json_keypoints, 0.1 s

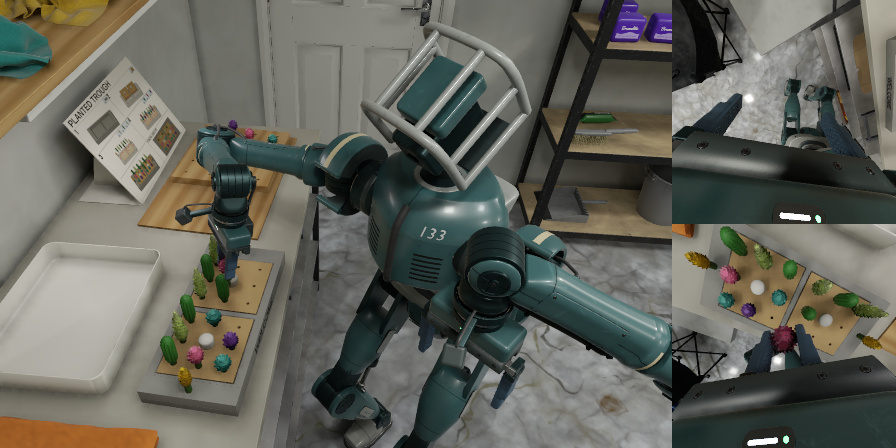R 365 -253 198, 17 -5 -98, -26 -96 1, 32. L 319 260 351, 0 0 -100, 0 -100 0, 110. Base. Camera 727 416 960, -54 -53 -66, -71 70 2
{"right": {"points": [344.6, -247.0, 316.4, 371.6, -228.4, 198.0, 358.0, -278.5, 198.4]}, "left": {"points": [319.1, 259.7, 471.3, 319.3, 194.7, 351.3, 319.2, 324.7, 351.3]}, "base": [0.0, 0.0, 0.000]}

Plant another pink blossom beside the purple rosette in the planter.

{"right": {"points": [354.1, -221.6, 273.5, 376.7, -215.9, 155.4, 372.9, -235.9, 155.5]}, "left": {"points": [319.5, 259.5, 472.1, 319.6, 194.5, 352.2, 319.6, 324.5, 352.1]}, "base": [0.1, 0.0, 0.000]}
